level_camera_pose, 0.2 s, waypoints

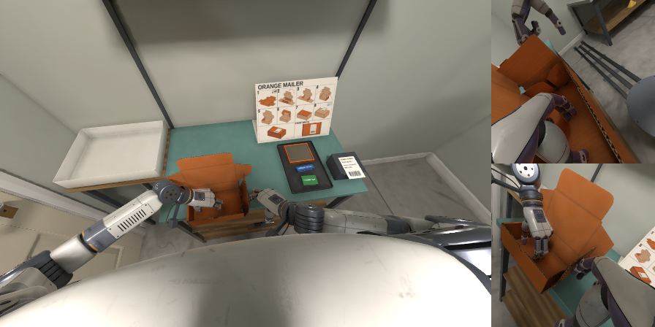R 50 608 189, -23 97 1, -53 -14 83, 79, tips 15 0 124, 24 95 125, 6 94 125, -10 40 65, -21 39 59. L -158 701 218, 0 100 1, -99 0 -14, 58, tips 15 -10 124, 23 -85 125, 6 -82 125, -10 -40 65, -22 -40 59. Base. Head -9 57. Camera 1568, 0 84 54, 100 0 0
R512652297477597501447486583079t500500500i500500500m500500500r500500500l500500500 L461675305500600501401500486058t500500500i500500500m500500500r500500500l500500500 B500500500 E500500

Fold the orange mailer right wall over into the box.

R510650299486599492436497576078t500501500i500499500 L460678303499600500401499486058t500499501i501500500m500498501
